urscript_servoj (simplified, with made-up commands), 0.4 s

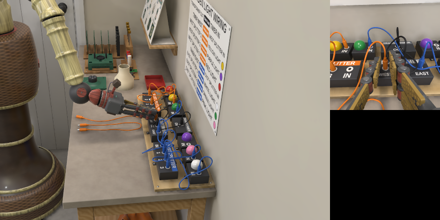R joints 65 67 12 70 112 55 30, 580 -674 82, 92 -18 -34, -19 -98 2, 19. Torso joints 291. Base. Camera 179 -1851 831, 31 80 -51, 94 -34 5
servoj([1.1311, 1.1658, 0.2084, 1.2202, 1.9536, 0.9533, 0.5156])
rq_move(219)
set_torso([0.291])
set_base([0.000, 0.000, 0.0000])

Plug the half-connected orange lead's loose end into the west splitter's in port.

servoj([1.1906, 0.9852, 0.1864, 1.3884, 1.6642, 0.8371, 0.7327])
set_base([0.000, 0.000, 0.0002])
